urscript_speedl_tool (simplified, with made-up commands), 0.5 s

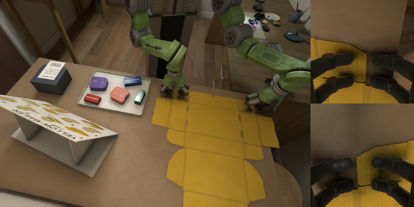R 133 643 494, 15 99 -3, 97 -15 -18, 24, tips 18 -20 129, 18 20 130, -18 20 130, -18 -19 129. L 507 642 425, -15 99 3, 97 15 -18, 24, tips 18 19 130, 18 -20 131, -18 -20 131, -18 19 130. Base. Camera 642, 5 82 56, 100 -6 0

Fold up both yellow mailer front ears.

right: speedl(in_tool([0.000, 0.011, -0.004, 0.00, 0.00, 0.00]), a=5)
right: rq_move(203)
right: set_thumb([0.000, -0.001, 0.002])
right: set_index([0.000, 0.000, 0.000])
right: set_middle([0.000, 0.000, 0.000])
right: set_ring([0.000, -0.002, 0.001])
left: speedl(in_tool([0.000, -0.010, -0.004, 0.00, 0.00, 0.00]), a=5)
left: rq_move(203)
left: set_thumb([0.000, 0.002, 0.002])
left: set_index([0.000, 0.000, 0.000])
left: set_middle([0.000, 0.000, 0.000])
left: set_ring([0.000, 0.003, 0.002])
set_base([0.000, 0.000, 0.000])
